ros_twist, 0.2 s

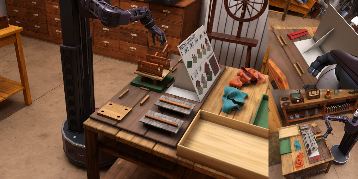R 477 -97 181, 0 0 -100, 98 19 0, 25, tips 12 20 105, 20 58 106, 6 58 105, -9 33 55, -18 33 50. Base. Camera 834 -1676 778, -26 83 -49, 95 31 3

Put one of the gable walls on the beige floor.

twist: {linear: {x: -0.025, y: 0.102, z: -0.049}, angular: {x: 0.00, y: 0.01, z: -0.93}}
gripper: {position: 0.025}
thumb: {thumb_x: 0.000, thumb_y: 0.000, thumb_z: 0.000}
index: {index_x: 0.000, index_y: 0.000, index_z: 0.000}
middle: {middle_x: 0.000, middle_y: 0.000, middle_z: 0.000}
ring: {ring_x: 0.000, ring_y: 0.000, ring_z: 0.000}
little: {little_x: 0.000, little_y: 0.000, little_z: 0.000}
cmd_vel: {linear: {x: 0.000, y: 0.000}, angular: {z: 0.00}}
